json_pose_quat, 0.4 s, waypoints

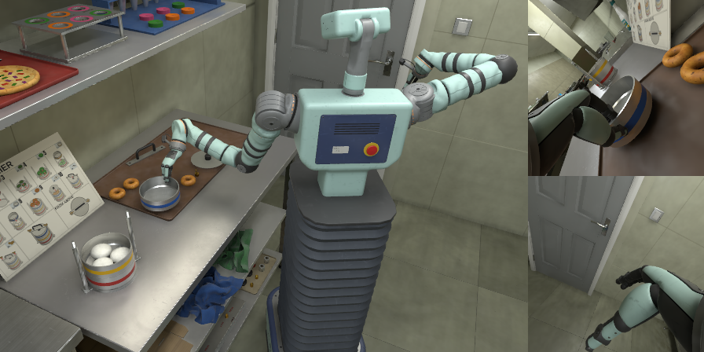R 458 -383 1169, 22 27 -94, 77 -63 0, 81, tips 13 -10 103, 18 89 104, 3 90 105. L 180 605 919, -21 8 -98, 92 -33 -22, 0, tips 13 -34 103, 18 -43 105, 4 -43 105. Base. Camera -1177 403 1884, 81 -10 -57, -9 -99 4
{"right": {"position": [0.458, -0.383, 1.169], "rotation": [0.075, -0.890, -0.421, -0.157], "gripper": 0.081, "thumb": [0.013, -0.010, 0.103], "index": [0.018, 0.089, 0.104], "middle": [0.003, 0.090, 0.105]}, "left": {"position": [0.180, 0.605, 0.919], "rotation": [0.092, -0.814, -0.570, 0.062], "gripper": 0.000, "thumb": [0.013, -0.034, 0.103], "index": [0.018, -0.043, 0.105], "middle": [0.004, -0.043, 0.105]}, "base": [0.000, 0.000, 0.000]}

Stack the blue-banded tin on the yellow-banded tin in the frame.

{"right": {"position": [0.458, -0.384, 1.168]}, "left": {"position": [0.152, 0.625, 0.995], "rotation": [0.096, -0.814, -0.570, 0.065], "thumb": [0.019, -0.070, 0.078], "index": [0.015, -0.015, 0.088], "middle": [0.004, -0.029, 0.097]}}
